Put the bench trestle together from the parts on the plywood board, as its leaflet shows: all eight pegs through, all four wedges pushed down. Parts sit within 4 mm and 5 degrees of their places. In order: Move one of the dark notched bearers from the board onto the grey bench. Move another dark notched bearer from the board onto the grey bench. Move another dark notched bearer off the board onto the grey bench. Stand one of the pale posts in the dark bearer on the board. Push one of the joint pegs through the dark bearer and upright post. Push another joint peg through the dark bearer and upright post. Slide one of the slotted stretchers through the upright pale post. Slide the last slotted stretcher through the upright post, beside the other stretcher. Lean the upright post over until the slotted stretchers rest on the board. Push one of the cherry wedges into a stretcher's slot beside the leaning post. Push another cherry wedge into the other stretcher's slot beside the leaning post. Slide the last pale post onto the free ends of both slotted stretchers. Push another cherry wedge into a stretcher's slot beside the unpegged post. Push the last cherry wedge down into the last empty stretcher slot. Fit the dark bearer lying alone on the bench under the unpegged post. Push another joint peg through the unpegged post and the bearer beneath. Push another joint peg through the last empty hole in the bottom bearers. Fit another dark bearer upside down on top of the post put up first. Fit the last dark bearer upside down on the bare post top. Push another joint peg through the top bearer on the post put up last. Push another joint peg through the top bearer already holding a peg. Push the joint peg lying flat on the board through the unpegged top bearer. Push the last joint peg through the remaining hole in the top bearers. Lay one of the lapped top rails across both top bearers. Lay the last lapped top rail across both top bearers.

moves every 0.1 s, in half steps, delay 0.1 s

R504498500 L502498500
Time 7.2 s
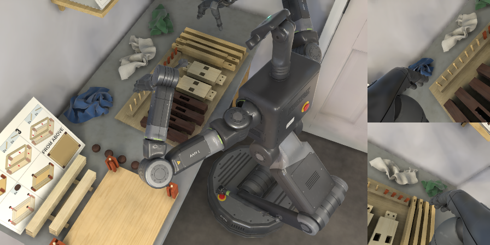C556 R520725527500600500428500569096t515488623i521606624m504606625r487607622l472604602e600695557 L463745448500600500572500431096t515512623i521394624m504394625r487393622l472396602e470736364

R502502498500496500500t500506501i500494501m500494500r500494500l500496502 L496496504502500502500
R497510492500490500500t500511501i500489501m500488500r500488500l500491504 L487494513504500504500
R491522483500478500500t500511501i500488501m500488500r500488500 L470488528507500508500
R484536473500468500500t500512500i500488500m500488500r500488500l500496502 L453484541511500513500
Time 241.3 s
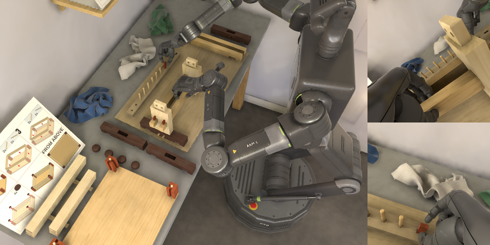C556 R468789534481594471418501558008t515530625i516564625m506543574r490540566l479540559e565711562 L492772470481598508585520451015t515468624i522439625m504438625r487438621l473443608e521749377

Rt500506500
Rt500504500i500495500
Rt500503500i501495500
Rt500504500i501495500
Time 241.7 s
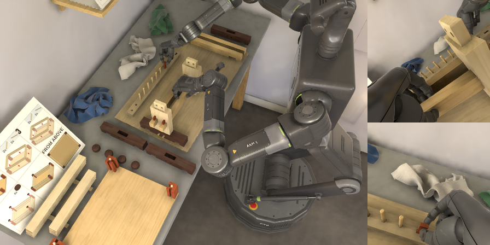C556 R468789534481594471418501558000t515537624i516558626m506543574r490540566l479540559e565711562 L492772470481598508585520451015t515468624i522439625m504438625r487438621l473443608e521749377

Rt500501499i500498499
Rt500505498i500495498m500500499r500500499l500500499
Rt501509496i502491496m500500497r500500497l500500497
Rt501510497
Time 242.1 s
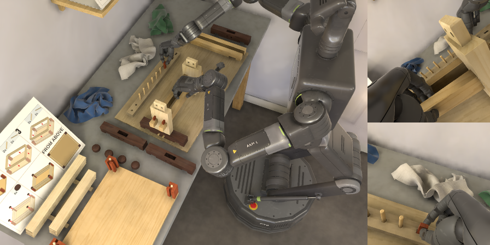C556 R468789535481594471418501558000t515537624i516556625m506543574r490540566l479540559e565711562 L492772470481598508585520451015t515468624i522439625m504438625r487438621l473443608e521749377

Ri501491497m500500497r500500497l501500497
Rm500500497r500500497
Rm500500497l500500498
Rm500500497r500500497l500500498
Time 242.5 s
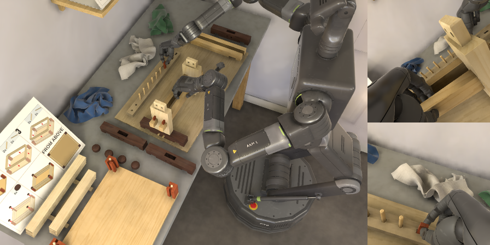C556 R468789535481594471418501558000t515538624i516556625m506544569r490540561l479540555e565711562 L492772470481598508585520451015t515468624i522439625m504438625r487438621l473443608e521749377

hold
Rm500500497r500501497l500501498
R502494498
R502488498m500500497r500501498l500501498
R502480500
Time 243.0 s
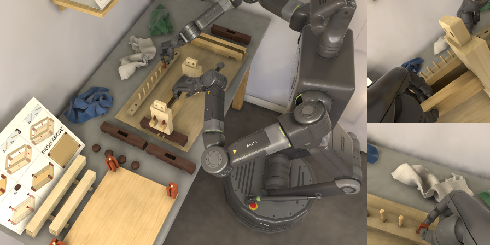C556 R468789534481594471418501558000t515538624i516556625m506544565r490541558l479541552e565711562 L492772470481598508585520451015t515468624i522439625m504438625r487438621l473443608e521749377

R502470500
R506462500500498498500m500501498r499501499l500501499
R510456501e506470504
R524454506495500492500
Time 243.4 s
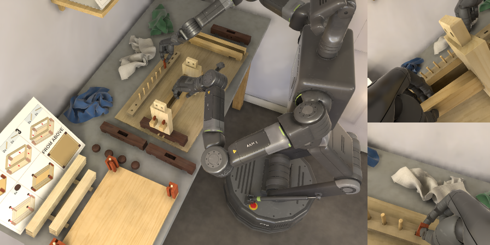C556 R469783535482594471418502557000t515538624i516556625m506545563r490542556l478542551e567707563 L492772470481598508585520451015t515468624i522439625m504438625r487438621l473443608e521749377

R545454513489500487500r500502499
R573454519485500481500
R594452520480500475500
R605450507478500471500
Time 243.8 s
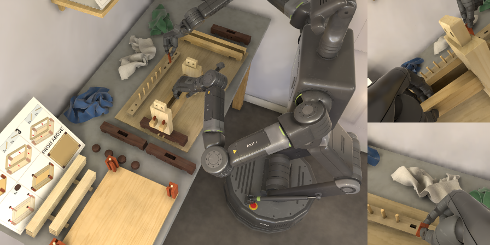C556 R479775537490593464419513557000t515538624i516556625m506545562r490543556l478542551e576701570 L492772470481598508585520451015t515468624i522439625m504438625r487438621l473443608e521749377

R605448485478500469500e564472532
R595444457480500473500
R579444430485500479500 Lt503477492m500505498
R558448408489498485500
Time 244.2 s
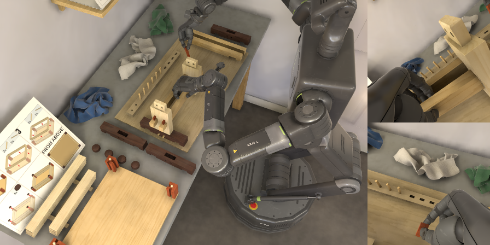C556 R499765533506587451424535554000t515538624i516556625m506545562r490543555l478542550e587696575 L492772470481598508585520451015t515468624i522439625m504438625r487438621l473443608e521748377

R539454395493498488500e481468481
R521464394e466466472
R512480405e462472471
R503496428e464484474
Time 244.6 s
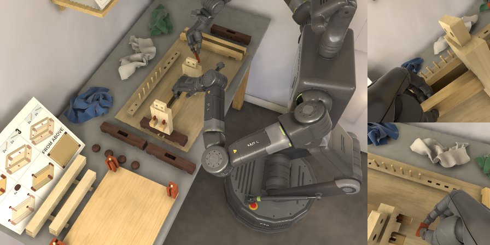C556 R506757514512585448426542552000t515538624i516556625m506545562r490543555l478542550e582690570 L492772470481598508585520451015t516469624i522439625m504438625r487438621l473443608e521749377

R501508452498500500500
R500514470
R501514484
hold
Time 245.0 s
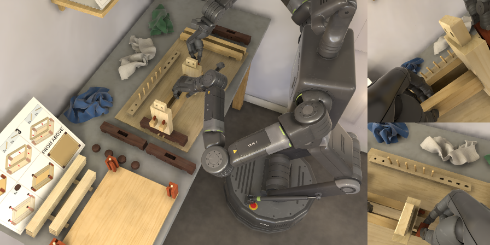C556 R506758505512584448426542552000t515538624i516556625m506545562r490543555l478542550e578690568 L492772470481598508585520451015t516469624i522439625m504438625r487438621l473443608e521748377

R502502498
hold
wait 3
R500500498502500502500
R500502496502500504500
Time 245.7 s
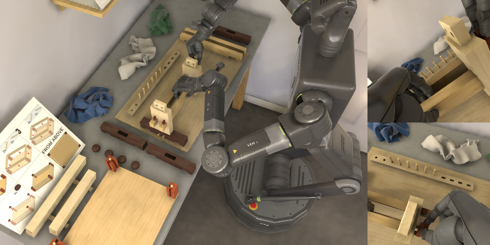C556 R506759504512584448426542552000t515538624i516556625m506545562r490543555l478542550e578690567 L492772470481598508585520451015t516469624i522439625m504438625r487438621l473443608e521748377

R500504494502502506500
R500506494502502506500
R498504498
R496502500500500504500
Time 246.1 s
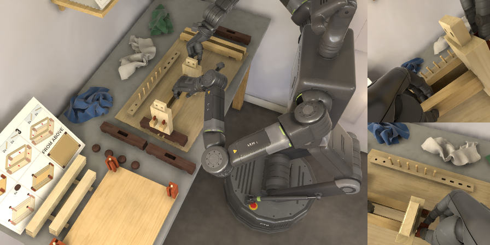C556 R506761503508586449425539553000t515538624i516556625m506545562r490543555l478542550e577690567 L492772470481598508585520451015t516469624i522439625m504438625r487438621l473443608e521748377

R498500502502500506500
R502500500505500510500
R510496495509500515500
R514494493514500523500
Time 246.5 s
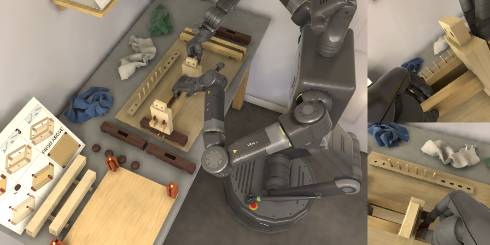C556 R505761504504587451423534554000t515538624i516556625m506545562r490543555l478542550e578690567 L492772470481598508585520451015t516469624i522439625m504438625r487438621l473443608e521748377

R517496491516500527500
R517498491516500529500e504492500
R517498491516500527500
R515498489516500527500
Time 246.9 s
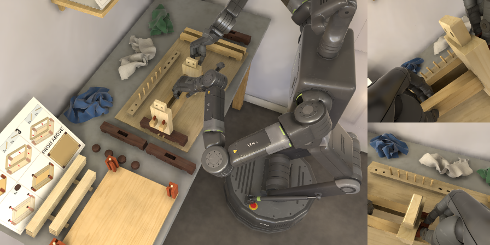C556 R507761502488591460419514556000t515538624i516556625m506545562r490543555l478542550e579688568 L492772470481598508585520451015t516469624i522439625m504438625r487438621l473443608e521749377

R515502489516500523500
R511504489513500515500
R506506494512500503500
R502508494510500497500
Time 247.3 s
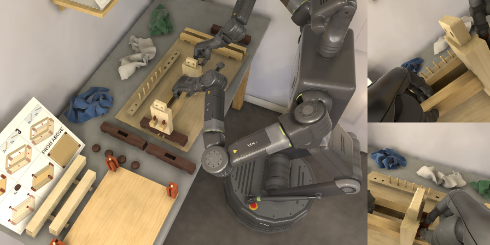C556 R509762501476592469418498557000t515538624i516556625m506545562r490543555l478542550e576690566 L492772470481598508585520451015t516469624i522439625m504438625r487438621l473443608e521749377

R502510496510500495500
R502510496508500495500
R502510498508500495500
R500510498
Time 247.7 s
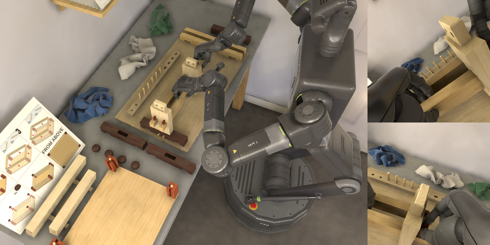C556 R509764500479594474418497557000t515538624i516556625m506545562r490543555l478542550e572689563 L492772470481598508585520451015t516469624i522439625m504438625r487438621l473443608e521749377

R502510498
R502510500t502509497
R502510500e496502498
R502510500496500502500e500506502
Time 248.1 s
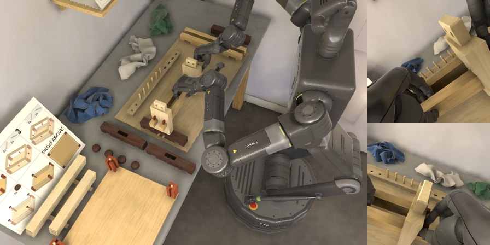C556 R509766500480595476418497557000t515538624i516556625m506545562r490543555l478542550e571690563 L492772470481598508585520451015t516469624i522439625m504438625r487438621l473443608e521748377

R502510500494500504500
R504510502492500505500
R502506502
R502502500496500502500
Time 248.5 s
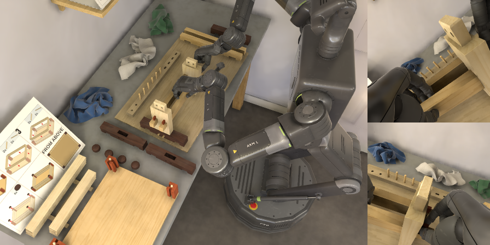C556 R509768501478593472418497557000t516538624i516556625m506545562r490543555l478542550e572692564 L492772470481598508585520451015t516469624i522439625m504438625r487438621l473443608e521749377

hold
hold
hold
Rt501504499i501496499
Rt501500500i500499500
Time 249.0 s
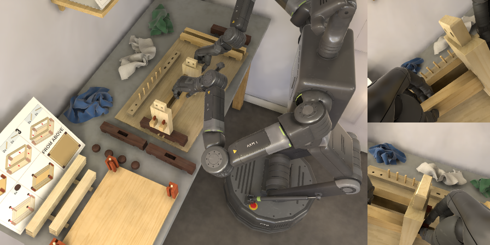C556 R509769501477593471418497557000t516538624i516556625m506545562r490543555l478542550e572693565 L492772470481598508585520451015t516469624i522439625m504438625r487438621l473443608e521749377

Rt500499500i500501500
Rt500498500i500501500
Rt500498500i500502500
Rt500497500i499503500
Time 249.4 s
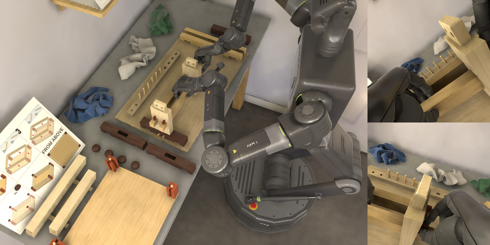C556 R509769501477593471418497557000t516536624i516558626m506545562r490543555l478542550e572693565 L492772470481598508585520451015t516469624i522439625m504438625r487438621l473443608e521749377

Rt500495500i499505500m500499504r500498504l500499503
hold
Rm500499507r500498507l501498506
Rm500500504r500500504l500499503
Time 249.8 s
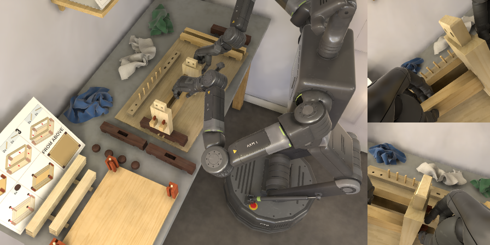C556 R509769501477593471418497557007t515531624i515563626m506544567r490541560l478540554e572693565 L492772470481598508585520451015t516469624i522439625m504438625r487438621l473443608e521749377

Ri500501500r500500504l501498503
Rm500500502l501499503
Rm500500502r500500502
Rm500500502r500500502
Rm500500502r500499501l500500501
Rm500500502r500499501
